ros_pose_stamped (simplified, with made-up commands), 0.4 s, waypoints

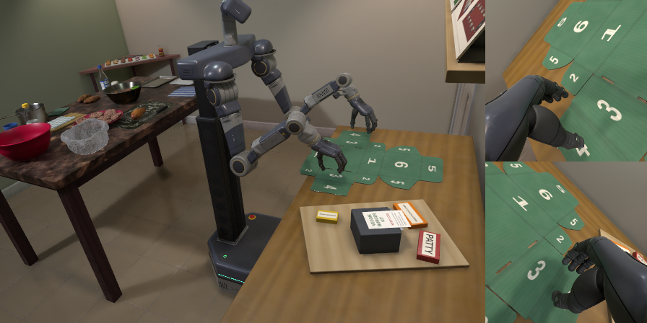R 514 -197 63, 5 6 -100, 97 22 6, 45, tips 15 18 124, 21 80 125, 4 75 125, -12 78 122, -27 79 109. L 553 203 58, -5 1 -100, -94 35 5, 72, tips 15 -7 127, 21 -93 127, 4 -96 125, -12 -100 122, -28 -100 105. Base. Camera 781 -1333 752, -44 76 -48, 89 44 -11
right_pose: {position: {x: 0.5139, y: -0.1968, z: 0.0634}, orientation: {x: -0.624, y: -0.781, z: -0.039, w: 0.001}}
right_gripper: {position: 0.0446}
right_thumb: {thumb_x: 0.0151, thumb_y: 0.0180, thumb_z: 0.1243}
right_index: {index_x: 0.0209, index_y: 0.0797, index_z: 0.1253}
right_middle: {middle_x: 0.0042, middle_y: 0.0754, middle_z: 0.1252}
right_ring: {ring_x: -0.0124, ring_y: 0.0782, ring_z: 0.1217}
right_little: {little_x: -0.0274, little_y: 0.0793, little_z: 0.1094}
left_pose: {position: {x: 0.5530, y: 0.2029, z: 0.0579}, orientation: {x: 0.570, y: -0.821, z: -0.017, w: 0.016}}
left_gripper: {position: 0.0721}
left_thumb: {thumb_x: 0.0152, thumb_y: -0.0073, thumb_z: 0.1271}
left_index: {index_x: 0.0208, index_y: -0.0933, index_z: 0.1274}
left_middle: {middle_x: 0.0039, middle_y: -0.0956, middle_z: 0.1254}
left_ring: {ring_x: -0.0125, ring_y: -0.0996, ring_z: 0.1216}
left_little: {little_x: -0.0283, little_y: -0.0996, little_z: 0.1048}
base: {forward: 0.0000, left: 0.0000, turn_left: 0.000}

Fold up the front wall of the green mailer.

right_pose: {position: {x: 0.4748, y: -0.1617, z: 0.0666}, orientation: {x: -0.543, y: -0.832, z: -0.113, w: -0.023}}
right_gripper: {position: 0.0348}
right_thumb: {thumb_x: 0.0151, thumb_y: 0.0210, thumb_z: 0.1244}
right_index: {index_x: 0.0209, index_y: 0.0729, index_z: 0.1252}
right_middle: {middle_x: 0.0032, middle_y: 0.0718, middle_z: 0.1252}
right_ring: {ring_x: -0.0125, ring_y: 0.0696, ring_z: 0.1218}
right_little: {little_x: -0.0276, little_y: 0.0722, little_z: 0.1092}
left_pose: {position: {x: 0.5531, y: 0.1807, z: 0.0549}, orientation: {x: 0.444, y: -0.896, z: -0.012, w: 0.013}}
left_gripper: {position: 0.0898}
left_thumb: {thumb_x: 0.0152, thumb_y: 0.0052, thumb_z: 0.1244}
left_index: {index_x: 0.0209, index_y: -0.0992, index_z: 0.1257}
left_middle: {middle_x: 0.0039, middle_y: -0.0992, middle_z: 0.1250}
left_ring: {ring_x: -0.0125, ring_y: -0.0998, ring_z: 0.1216}
left_little: {little_x: -0.0281, little_y: -0.0998, little_z: 0.1053}
